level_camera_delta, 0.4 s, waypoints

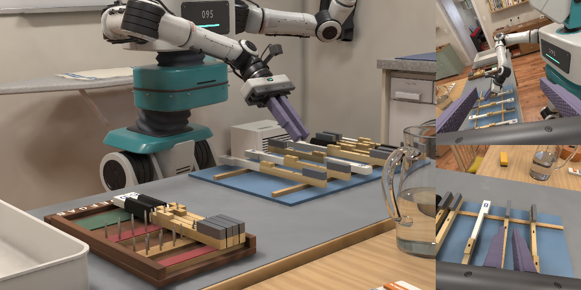R 182 321 1541, 48 67 -56, -76 -1 -65, 16. L 291 -43 1947, -68 38 -62, -63 13 77, 128. Base. Camera 423, -1 22 98, 100 3 0

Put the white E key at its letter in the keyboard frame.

R592516637500500499500 L500501500
